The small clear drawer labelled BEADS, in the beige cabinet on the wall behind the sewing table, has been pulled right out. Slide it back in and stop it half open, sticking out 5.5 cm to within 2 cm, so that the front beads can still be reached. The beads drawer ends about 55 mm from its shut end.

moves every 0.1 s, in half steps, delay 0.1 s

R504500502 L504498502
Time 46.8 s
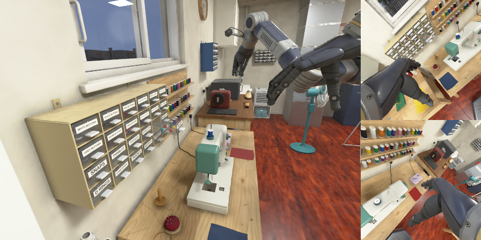C520 R571526477492599492499508600096t515488623i521606624m504606625r487607622l472604602e602521399 L569529347498600507585505448096t515512623i521394624m504394625r487393622l472396602e602515261

L501506512500500502500
L495516526502500506500
L490530544504498508500
L483544561505498512500
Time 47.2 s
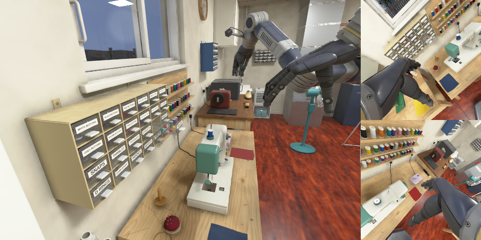C520 R572526477492599492499508600096t515488623i521606624m504606625r487607622l472604602e602521399 L567532353495599509585509449096t515512623i521394624m504394625r487393622l472396602e599516263

L477552573507498514500
L475554577507498516500
L475554577507498516500
L473554575507498516500e442506552
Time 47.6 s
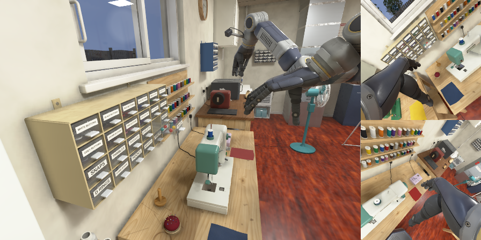C520 R571526477492599492499508600096t515488623i521606624m504606625r487607622l472604602e602521399 L560545369485598513584520450096t515512623i521394624m504394625r487393622l472396602e587516272

L471554575509498516500
L469552575509498516500
L465552576507496516500
L461552574507496516500
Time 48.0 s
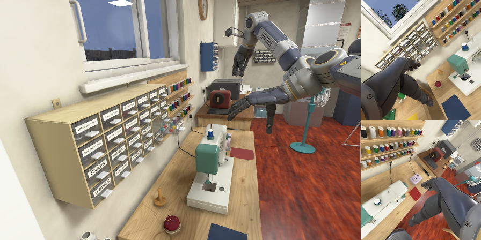C520 R571526477492599492499508600096t515488623i521606624m504606625r487607622l472604602e602521399 L552556386474595518582532453096t515512623i521394624m504394625r487393622l472396602e575522286

L457550574507498516500e465544568
L455546572507498516500e471540567
L451546570507496518500e475540565
L445544568509496516500e483546561
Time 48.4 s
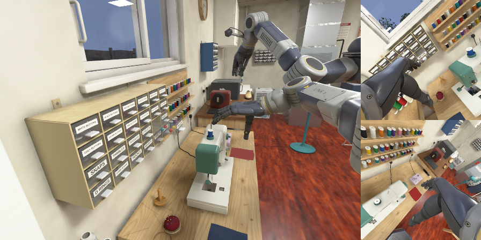C520 R571526477492599492499508600096t515488623i521606624m504606625r487607622l472604602e602521399 L541567402463590522579543456096t515512623i521394624m504394625r487393622l472396602e568531301

L441536563507498516500e488538557
L438534559507498516500e492536552
L440528549507498514500e496532546
L446520538506498512500e498524538
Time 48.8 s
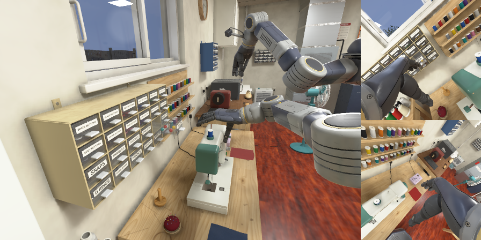C520 R571526477492599492499508600096t515488623i521606624m504606625r487607622l472604602e602521399 L527575415453585526574553459096t515512623i521394624m504394625r487393622l472396602e566538312

L459512526504498508500
L475506513502498506500
L486500505
hold
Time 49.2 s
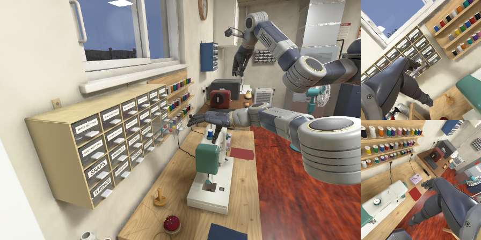C520 R571526477492599492499508600096t515488623i521606624m504606625r487607622l472604602e602521399 L521577419449582527572557461096t515512623i521394624m504394625r487393622l472396602e565541316

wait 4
L504498500
hold
hold
hold
L494498500
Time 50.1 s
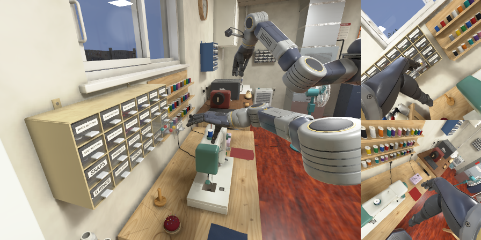C520 R571526477492599492499508600096t515488623i521606624m504606625r487607622l472604602e602521399 L521577419449582527572558461096t515512623i521394624m504394625r487393622l472396602e565541316

L484498503
L476500505502500502500
L470500507
L468500511e497494516
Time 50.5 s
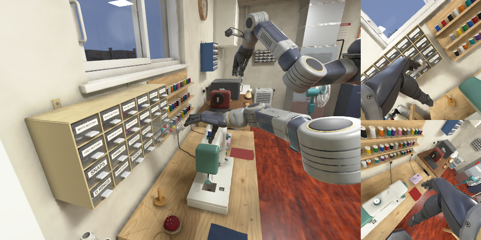C520 R571526477492599492499508600096t515488623i521606624m504606625r487607622l472604602e602521399 L516577420449581528572558462096t515512623i521394624m504394625r487393622l472396602e565541317

L468498511e497492518
L470498511500500502500e497494520
L468500511
L464500512502500502500r500497499
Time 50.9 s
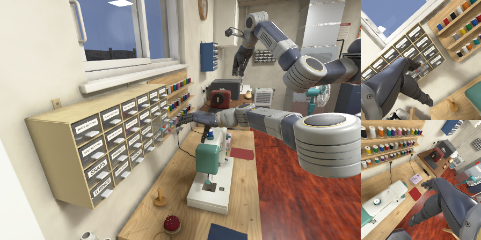C520 R572526477492599492499508600096t515488623i521606624m504606625r487607622l472604602e602521399 L509577422448581528571559462096t515512623i521394624m504394625r488396622l472396602e565540321

L464500512
L468500511r500496499
L474500509m500499500r499495499
L484500507
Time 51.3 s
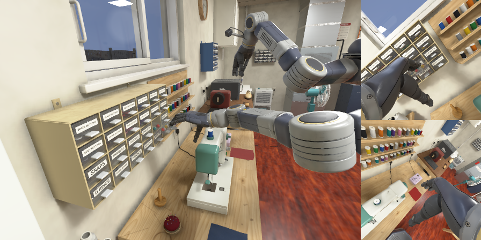C520 R571526477492599492499508600096t515488623i521606624m504606625r487607622l472604602e602521399 L502577425447580528571560463096t515512623i521394624m504394625r488395622l472396602e565540324

L492500504500500502500r499495499
L496498502
L500498500
Lr499494498
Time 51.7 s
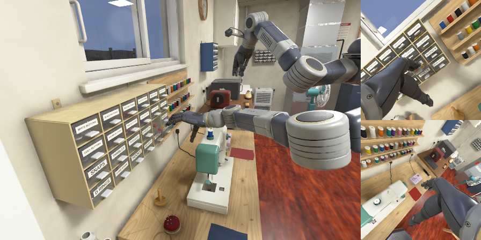C520 R572526477492599492499508600096t515488623i521606624m504606625r487607622l472604602e602521399 L499577426447580528570560463096t515512623i521394624m504394625r487395622l472396602e565540325

hold
L504498498
L514498493500500498500r499493498e498492496
L530496489e499492484
L549494484r501500500e501498476
L563492479498500498500r501504501e501498474
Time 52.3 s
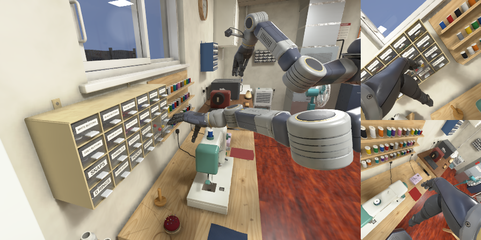C520 R571526477492599492499508600096t515488623i521606624m504606625r487607622l472604602e602521399 L503577424447580528571560463096t515512623i521394624m504394625r487388620l472396602e565539322

L569488477498500496500e501494472
L567486477498500496500r500503501
L563484479498500496500
L557482482
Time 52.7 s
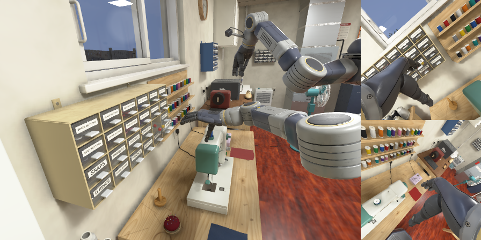C520 R572526477492599492499508600096t515488623i521606624m504606625r487607622l472604602e602521399 L518574419449582527572558462096t515512623i521394624m504394625r488393621l472396602e565539316

L541486486498500498500
L526490493e498486496
L512494497e498488498
hold
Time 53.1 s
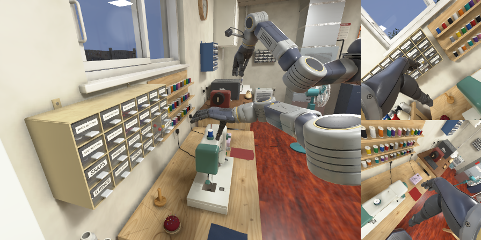C520 R571526477492599492499508600096t515488623i521606624m504606625r487607622l472604602e602521399 L525572417450582527573557462096t515512623i521394624m504394625r487393622l472396602e565538314

hold
hold
L504498500
hold
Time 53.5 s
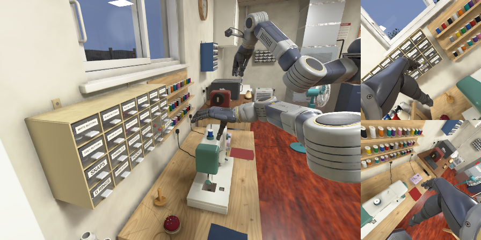C520 R571526477492599492499508600096t515488623i521606624m504606625r487607622l472604602e602521399 L525572417450582527573557462096t515512623i521394624m504394625r487393622l472396602e565537314

hold
hold
hold
hold
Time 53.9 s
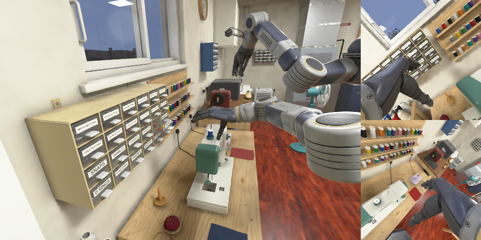C520 R571526477492599492499508600096t515488623i521606624m504606625r487607622l472604602e602521399 L525572417450582527573557462096t515512623i521394624m504394625r487393622l472396602e565537314

done
